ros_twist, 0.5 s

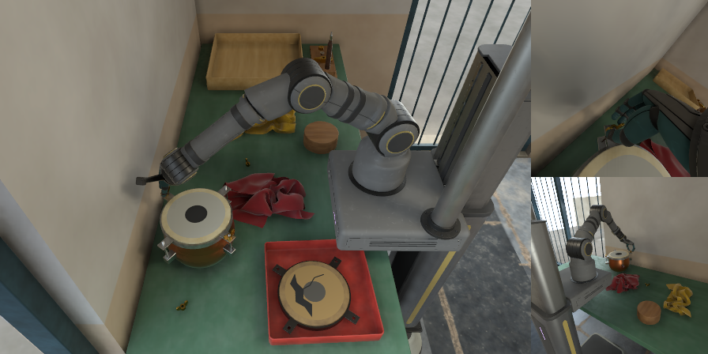R 621 37 167, 28 6 -96, 20 -98 0, 17, tips 12 24 105, 18 53 105, 3 54 106. Base. Camera 339 726 945, 1 -69 -73, -100 -2 0

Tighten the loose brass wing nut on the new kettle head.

twist: {linear: {x: -0.001, y: 0.003, z: 0.037}, angular: {x: -0.05, y: 0.18, z: 0.86}}
gripper: {position: 0.013}
thumb: {thumb_x: 0.002, thumb_y: 0.002, thumb_z: 0.001}
index: {index_x: 0.000, index_y: 0.000, index_z: 0.000}
middle: {middle_x: 0.000, middle_y: 0.000, middle_z: 0.000}
cmd_vel: {linear: {x: 0.000, y: 0.000}, angular: {z: 0.000}}
